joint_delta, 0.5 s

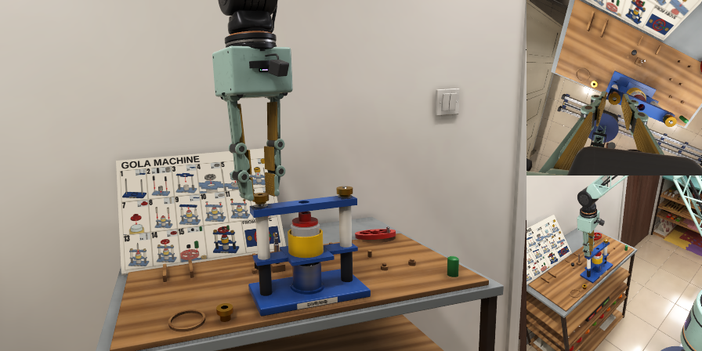R joints 2 35 101 0 44 -6, 797 -21 1126, 0 0 -100, 8 -100 0, 40. Torso joints 234. Base. Camera 144 268 1270, 90 -41 -18, -42 -90 -6

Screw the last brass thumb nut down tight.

R500500500499500039500 B500500500
